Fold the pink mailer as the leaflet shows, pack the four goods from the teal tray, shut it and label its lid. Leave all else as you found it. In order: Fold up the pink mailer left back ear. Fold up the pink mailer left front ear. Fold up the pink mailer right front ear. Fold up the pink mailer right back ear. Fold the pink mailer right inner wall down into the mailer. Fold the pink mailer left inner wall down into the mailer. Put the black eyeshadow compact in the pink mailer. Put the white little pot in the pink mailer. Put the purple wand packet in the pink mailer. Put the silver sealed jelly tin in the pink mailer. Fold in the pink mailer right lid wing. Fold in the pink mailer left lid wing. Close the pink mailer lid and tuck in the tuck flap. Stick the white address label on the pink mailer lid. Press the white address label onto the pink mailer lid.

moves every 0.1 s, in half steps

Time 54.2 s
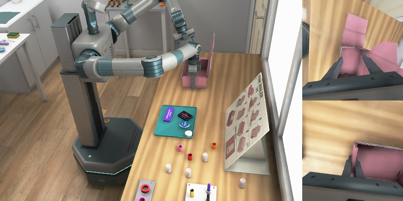C536 R540768646501600500517500598009e483688583 L541738692531595490593471522079e500661779

L454490431436458488460e491516545
L453490430434458489460
L454490431434458489460
L454490431433458487500
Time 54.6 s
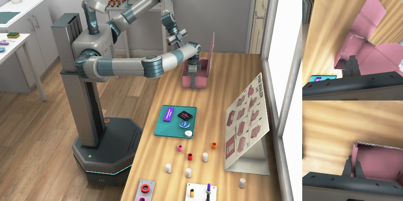C536 R540768646501600500517500599009e483688583 L534737681543584468583478552000e499664786

L456492426435458486500
L460496417436460488500
L473506397448468490500
L488518383462478495500e558562394
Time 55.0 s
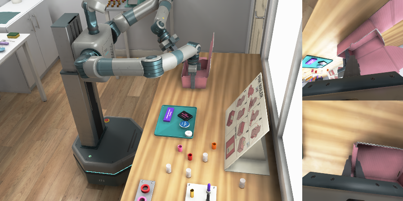C536 R540768646501600500517500599009e483688583 L528736669557567453568493573000e504672781

L503528373478488496500e553550374
L512536377e542544375
L510538410495498498500e530538409
L506538450
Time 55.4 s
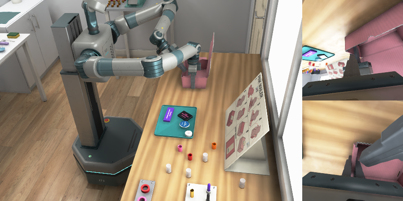C536 R540768646500600500517500599009e483688583 L530741650561562450564499577000e511679762

R498512501 L502540481
R498518501 L500540496
R498524501 L499540498
R498530501 L497544499
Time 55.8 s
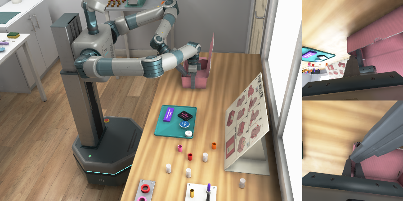C536 R540768646500600500517500599009e483689584 L530745648562560449563500577000e513684760

R498534501 L500548500
R498536501 L500550500
hold
hold
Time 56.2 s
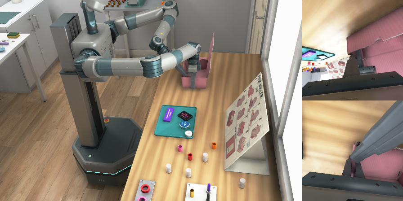C536 R540768646500600500517500599009e483689584 L530745648564557448563499577000e514686760

hold
L499550498
hold
L499544498
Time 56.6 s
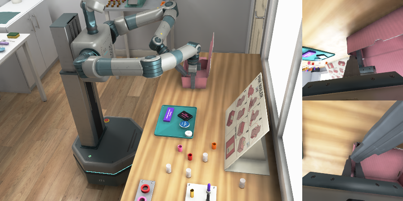C536 R540768646501600500517500599009e483690584 L530745648564557448563499577000e514687760

L499512498e496478496
L497478504e487452502
R498524501 L495464530e481446532
R498514501 L493454557e476452564
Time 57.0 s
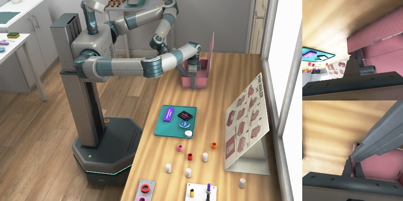C536 R540768646500600500517500599009e483689584 L530744648562561450564500577000e513682761

R498512501 L487452585e471462593
L484460598e468472604
L484464600e463480608
L484470596e461484605
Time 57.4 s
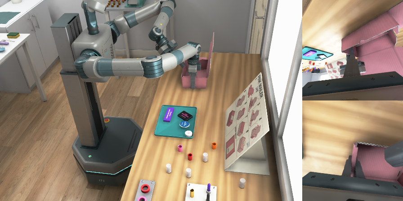C536 R540768646500600500517500599009e483689584 L528737662561561450564500577000e508677776

L488478569
L491488540
hold
R497512499
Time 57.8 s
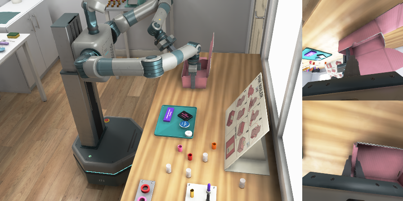C536 R540768646500600500517500599009e483689584 L526735671561561450564500577000e504675786

hold
hold
hold
R497508499 L508510467494500501500
R498504496500502500500 L516520434489500501500
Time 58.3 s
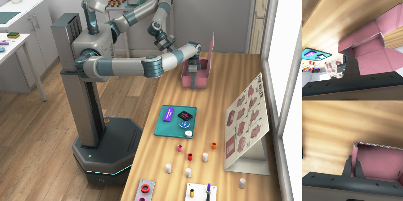C536 R540768646500600500517500599009e483689584 L527735671561561450564500577000e504676785

L522528406486500503500
L523530399486500503500e540550419
L520532402487500502500e535546419
L514536412491500500500e531542424
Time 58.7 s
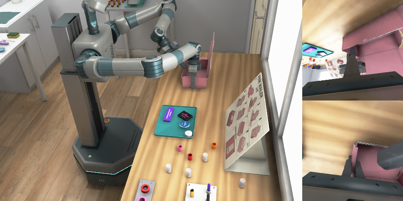C536 R540768646500600500518500598009e483689583 L531739656560559445563507577000e510683773

L509536439
L502534465
L500532487
L498528496
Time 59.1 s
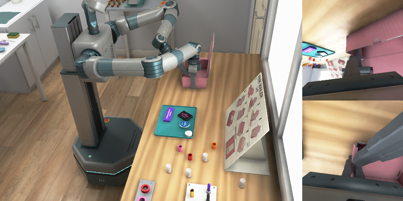C536 R540768646500600500518500598009e483689583 L532745648560557444563508577000e513688766

hold
L498516501
L498514501501500502500
hold
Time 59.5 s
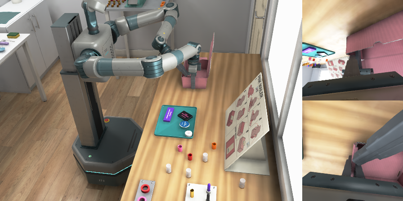C536 R540768646500600500518500598009e483689583 L532746648561556444564509577000e513690766

hold
R498502501499500498510
R498498501499500498506
R501488502
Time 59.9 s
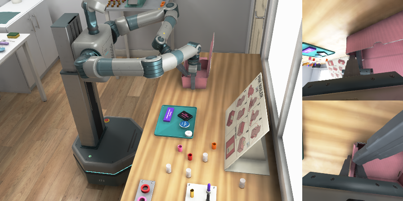C536 R540768646500600500518500598015e483689583 L532746648561556443563509577000e513690766

R504476500
R506464499
R508462498
hold
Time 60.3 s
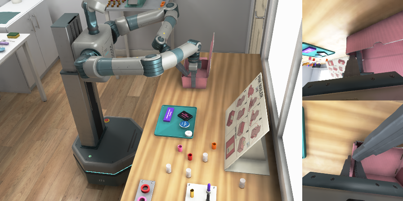C536 R541764646501600500518500598015e483687584 L532746648561556443564509577000e513690766

R502484499 L497512499
hold
hold
hold
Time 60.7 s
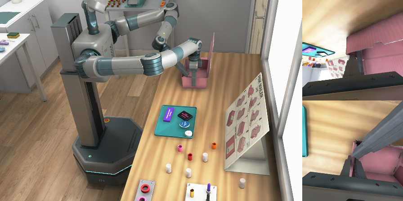C536 R541762646501600500518500598015e483686584 L532746648561556443563509577000e513690766

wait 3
R500498500
hold
hold
R500500500
hold
hold
R499500498500500500485
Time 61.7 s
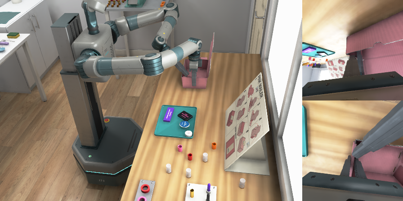C536 R542762646501600500518500598015e483686584 L532746648561556443563509577000e513690766

hold
hold
R499498503
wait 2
L497514499
R499500503 L497516499
R499504503 L497522499
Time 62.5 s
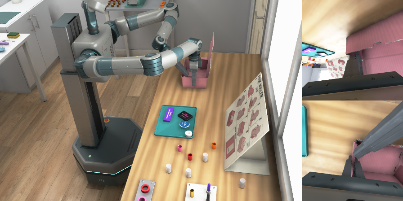C536 R542762646501600500518500598009e483686584 L532746648561556444563509577000e513690766

R499514503 L497528499
R499522503e504512504 L497534499
R499532503e504514504 L497538499
R499538503e504516503 L497540499
